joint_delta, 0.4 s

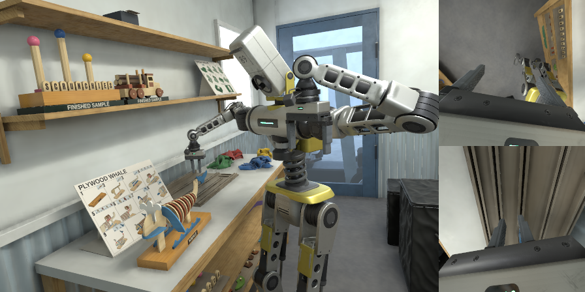R joints 78 122 -102 101 -89 67 -69, 145 -606 128, -2 -2 -100, 74 -67 0, 26. L joints 162 84 -122 130 -58 115 -129, 248 328 390, 0 0 -100, 0 -100 0, 110. Torso joints 472. Base. Camera 845 876 553, -50 -85 -18, -85 52 -9

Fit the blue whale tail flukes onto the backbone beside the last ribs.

R543494427307577476393500 L499502499502498499500500 T501
